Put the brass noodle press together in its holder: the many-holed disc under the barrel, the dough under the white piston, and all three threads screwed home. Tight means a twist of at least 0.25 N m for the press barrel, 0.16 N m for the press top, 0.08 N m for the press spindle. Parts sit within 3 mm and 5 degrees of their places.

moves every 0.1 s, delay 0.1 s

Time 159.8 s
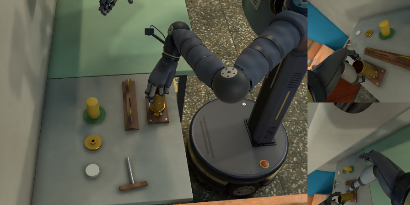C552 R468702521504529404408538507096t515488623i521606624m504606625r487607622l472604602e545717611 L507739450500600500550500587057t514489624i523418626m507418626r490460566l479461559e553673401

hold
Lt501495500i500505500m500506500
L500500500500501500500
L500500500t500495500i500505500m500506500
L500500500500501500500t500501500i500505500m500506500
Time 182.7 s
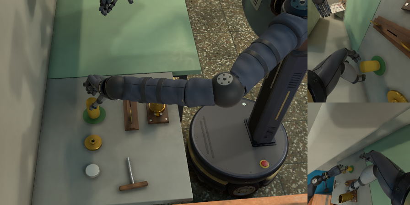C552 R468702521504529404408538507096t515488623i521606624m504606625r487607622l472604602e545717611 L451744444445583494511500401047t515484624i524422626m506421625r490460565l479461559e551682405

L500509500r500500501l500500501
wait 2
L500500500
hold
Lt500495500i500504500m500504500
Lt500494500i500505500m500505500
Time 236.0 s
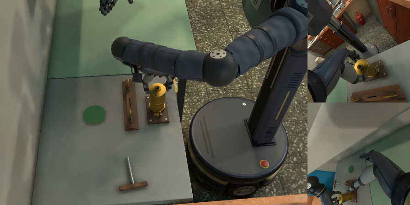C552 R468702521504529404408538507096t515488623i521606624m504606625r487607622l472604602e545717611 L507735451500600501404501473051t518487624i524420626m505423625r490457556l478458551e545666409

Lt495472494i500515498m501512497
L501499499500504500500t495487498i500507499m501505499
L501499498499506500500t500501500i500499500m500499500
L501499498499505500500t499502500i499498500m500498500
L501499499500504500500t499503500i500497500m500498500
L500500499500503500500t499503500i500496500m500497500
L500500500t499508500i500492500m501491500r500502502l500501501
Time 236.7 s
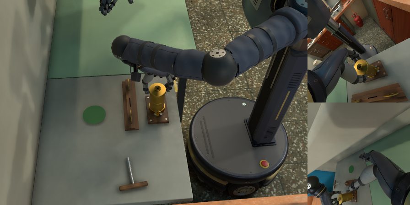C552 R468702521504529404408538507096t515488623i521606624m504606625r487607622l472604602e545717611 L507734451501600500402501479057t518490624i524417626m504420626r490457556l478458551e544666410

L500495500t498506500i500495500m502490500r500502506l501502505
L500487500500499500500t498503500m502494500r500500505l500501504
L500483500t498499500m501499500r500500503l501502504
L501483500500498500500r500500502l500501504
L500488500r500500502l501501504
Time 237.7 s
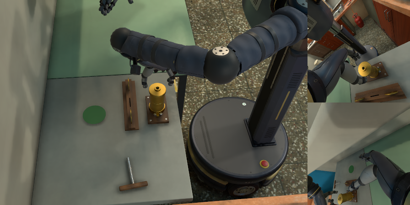C552 R468702521504529404408538507096t515488623i521606624m504606625r487607622l472604602e545717611 L507727451501600500403501478068t515495625i524412626m506412626r490459565l479461560e545663409

L500495497499496502500t500489500i500511500m500512500
L498492492498490505500t500489500i500511500m500512500
L497489486496484509500t500490500i500512500m500513500e516489483
L496488478495477513500t500490500i500512500m500512500e526487475
L495488473496470517500t499490500i500506500m500506500e534488470
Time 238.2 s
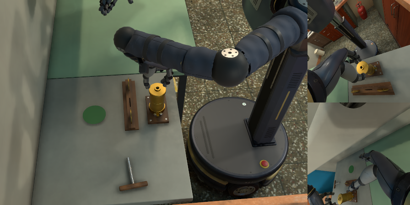C552 R468702521504529404408538507096t515488623i521606624m504606625r487607622l472604602e545717611 L505722444488599493412486455034t516479625i524430626m506431626r490460566l479461560e553658401

L495490473497470519500t500500499m500502499
L495491475498473518500t500493498i500506499m500505498r500500499l500500499
L496493481500480514500t500497500i500503500m500501500r500500501l501500500
L497496488501487509500t500492499i500504499m500503499r500500499l500500499
L498498494500493505500t500502501i500499500m500499501r500499500
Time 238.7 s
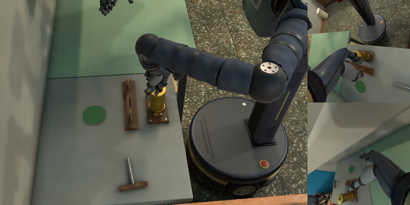C552 R468701521504529404408538507096t515488623i521606624m504606625r487607622l472604602e545717611 L502718432467592480445464424021t515472624i524436625m506436625r490460566l479461559e568657390

Lt500501500r500499500l500500501
Lr500500501l500500501
Lm500499500
hold
L500500500
L498500501500499501500
L495500501500497501500
L492500502500495502500e497506501
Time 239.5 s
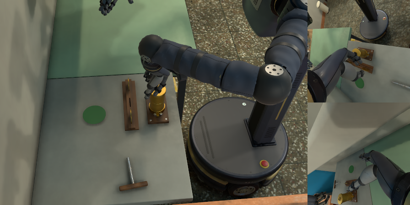C552 R468702521504529404408538507096t515488623i521606624m504606625r487607622l472604602e545717611 L501718431465591479450462422022t515472624i524435625m506434625r490460566l478461560e571657388

L489499503499493503500e497509501
L487500503499491503500e493511503
L484500504500488504500e493513503
L482500504501486505500e494516502
Re500499500 L481500503502484505500e495519503
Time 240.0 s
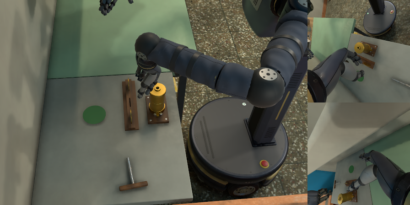C552 R468701521504529404408538507096t515488623i521606624m504606625r487607622l472604602e545717611 L493718433464589471468460415022t515472624i524435625m506434625r490460566l478461560e567664390

L480500502503482505500e495523504
L479501501504480506500e496524504
L478502498506477506500e498526504
L479502496507475506500e500528504
L480503492508473505500e501528505
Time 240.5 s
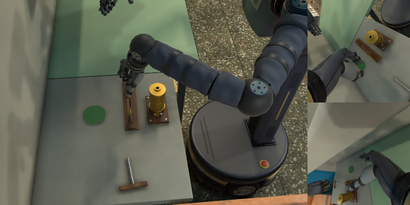C552 R468702521504529404408538507096t515488623i521606624m504606625r487607622l472604602e545717611 L483718433467588466502465407022t515472624i524435625m506434625r490460566l478461560e565674392

L482505487510471504500e502530506
L484508482511470504500e505531506
L487511476511469503500e508532506
L490513472512468503500e510531506
L494516468512467502500e513530506
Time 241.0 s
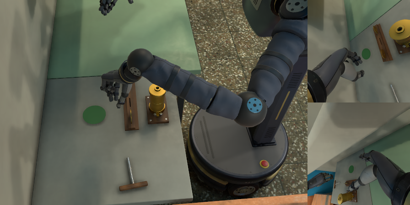C552 R468702521504529404408538507096t515488623i521606624m504606625r487607622l472604602e545717611 L474722425480593469555484418022t515472624i524435625m506434625r490460566l478461560e567691395

L498518465512468501500e514528506
L503521462512468501500e516527506
L507523460511469501500e517525506
L511523460509471500500e517522506
L513523462508473499500e516519505
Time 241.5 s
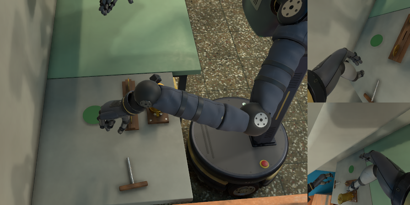C552 R468701521504529404408538507096t515488623i521606624m504606625r487607622l472604602e545717611 L474733405494599484593500464022t515472624i524435625m506434625r490460566l478461560e575706399

L515522464507475499500e516517505
L516521467506478500500e515515505
L516518471505481500500e514513504
L515515476504484499500e511510503
L512512482503488499500e508507502
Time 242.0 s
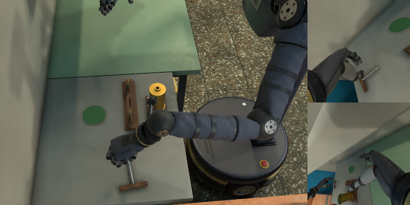C552 R468702521504529404408538507096t515488623i521606624m504606625r487607622l472604602e545717611 L483745386499600497600501510022t515472624i524435625m506434625r490460566l478461560e583715401

L508508488501492499500e506504502
L505504494500496500500
L502501499500499500500
hold
hold
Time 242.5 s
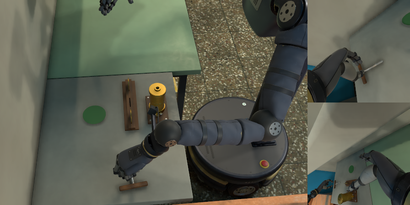C552 R468701521504529404408538507096t515488623i521606624m504606625r487607622l472604602e545717611 L487749380500600500597500523022t515472624i524435625m506434625r490460566l478461560e586718402

L500504500
L500508499
L501514500
L501519500
L501521500
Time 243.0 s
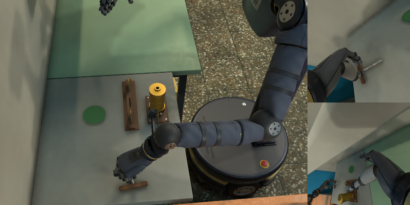C552 R468702521504529404408538507096t515488623i521606624m504606625r487607622l472604602e545717611 L487753380500600500597500523022t515472624i524435625m506434625r490460566l478461560e587718403

L500520500
L500515500
L500509500
hold
hold
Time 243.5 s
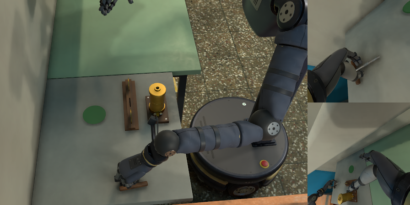C552 R468701521504529404408538507096t515488623i521606624m504606625r487607622l472604602e545717611 L487761380500600500597500523022t515472624i524435625m506435625r490460566l478461560e587721405

L500502500t500498500i500501500m500501500
Lt500494499i500503499m500503499r500500497l501499498
Lt501491498i499504499m500504498
Lt501486496i499506498m500507497r500500497l501499497
Lt501487496i499506499m500506498r500500497l501500497
Lr500500497
